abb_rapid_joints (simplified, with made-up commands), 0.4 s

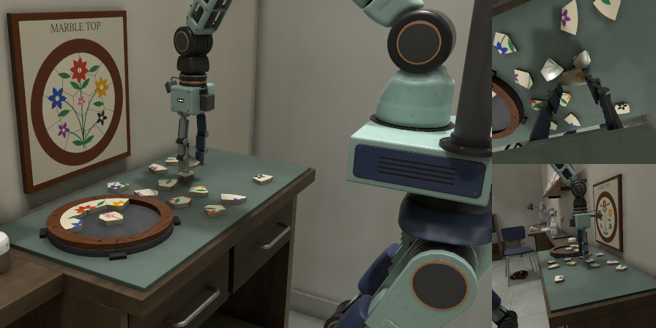R joints -2 46 -11 100 14 35 -14, 533 -56 73, 0 0 -100, -6 -100 0, 57. Torso joints 368. Base. Camera -116 1009 468, 41 -86 -31, -90 -44 4
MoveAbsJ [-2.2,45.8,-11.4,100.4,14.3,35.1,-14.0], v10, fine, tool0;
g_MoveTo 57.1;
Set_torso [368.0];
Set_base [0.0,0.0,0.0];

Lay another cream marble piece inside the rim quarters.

MoveAbsJ [1.8,42.4,-10.8,107.1,14.1,31.7,-18.3], v150, fine, tool0;
g_MoveTo 51.5;
